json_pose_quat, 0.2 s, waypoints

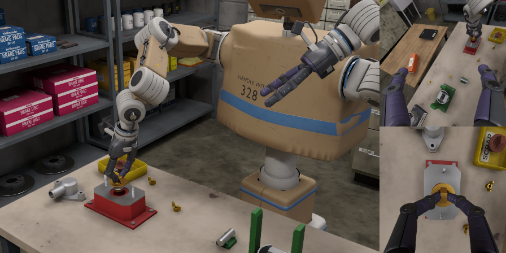R 475 -210 909, -1 -31 -95, -99 -14 6, 6, tips 0 -10 145, 0 13 146. L 379 190 1219, 58 -52 -62, -76 -62 -20, 126, tips 0 75 146, 0 -74 147. Base. Camera 1113 687 1526, -66 -64 -40, -70 71 1
{"right": {"position": [0.475, -0.210, 0.909], "rotation": [0.122, 0.750, -0.642, 0.097], "gripper": 0.006, "thumb": [0.000, -0.010, 0.145], "index": [0.000, 0.013, 0.146]}, "left": {"position": [0.379, 0.190, 1.219], "rotation": [0.101, 0.794, -0.426, 0.422], "gripper": 0.126, "thumb": [0.000, 0.075, 0.146], "index": [0.000, -0.074, 0.147]}, "base": [0.000, 0.000, 0.000]}

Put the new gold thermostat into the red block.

{"right": {"rotation": [0.123, 0.751, -0.641, 0.097], "gripper": 0.000, "thumb": [0.000, 0.010, 0.135], "index": [0.000, -0.016, 0.130]}, "left": {"position": [0.379, 0.191, 1.219]}}
